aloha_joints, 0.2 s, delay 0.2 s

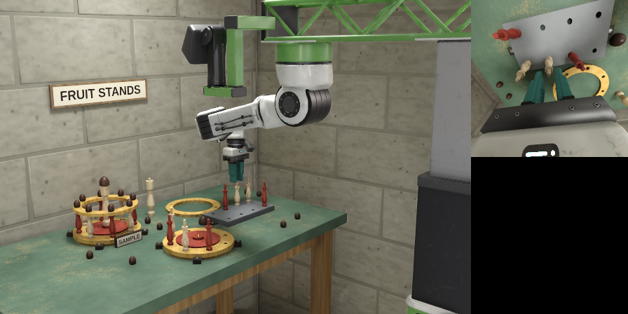R joints 0 75 84 54 -74 -86 -53, 863 -314 127, 0 0 -100, 0 100 0, 25. Torso joints 527. Base. Camera -462 1088 625, 67 -71 -21, -73 -69 -1
[-0.008, 1.307, 1.463, 0.941, -1.295, -1.501, -0.927, 0.27, 0.527, 0.000, 0.000, 0.000]

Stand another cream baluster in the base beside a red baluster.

[-0.001, 1.284, 1.475, 0.919, -1.286, -1.473, -0.916, 0.00, 0.526, 0.000, 0.000, 0.000]
